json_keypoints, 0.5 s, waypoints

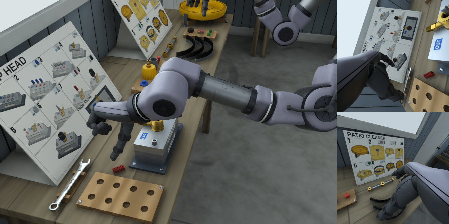R 553 -177 1076, 28 18 -94, 62 -78 3, 96, tips 15 -12 123, 26 105 124, 5 106 125, -16 106 122, -40 102 103. L 631 556 984, 39 34 -85, -83 54 -17, 51, tips 15 -2 125, 25 -92 126, 5 -44 74, -11 -40 66, -27 -37 59. Base. Camera 339 1052 1474, 21 -78 -59, -97 -26 0
{"right": {"points": [520.1, -198.5, 1189.4, 517.0, -131.5, 1074.2, 589.4, -222.0, 1078.1], "thumb": [15.0, -12.0, 123.1], "index": [25.9, 105.4, 124.4], "middle": [5.0, 106.3, 125.3], "ring": [-16.1, 106.2, 121.7], "little": [-39.7, 102.0, 103.2]}, "left": {"points": [584.0, 515.4, 1086.1, 602.0, 575.3, 977.7, 660.6, 537.1, 989.6], "thumb": [15.3, -2.2, 124.5], "index": [24.7, -92.5, 125.7], "middle": [5.0, -43.8, 73.8], "ring": [-11.3, -40.2, 65.7], "little": [-27.0, -37.5, 59.4]}, "base": [0.0, 0.0, 0.000]}

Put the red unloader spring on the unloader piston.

{"right": {"points": [520.7, -198.8, 1189.4, 517.6, -131.1, 1074.6, 589.9, -221.8, 1077.8]}, "left": {"points": [574.9, 496.2, 1071.5, 603.6, 548.7, 965.2, 639.8, 525.3, 972.4], "thumb": [15.3, -21.4, 124.3], "index": [22.9, -73.6, 125.6], "middle": [5.0, -43.9, 73.9], "ring": [-11.5, -40.2, 65.8], "little": [-27.3, -37.4, 59.5]}, "base": [0.2, 0.6, 0.000]}
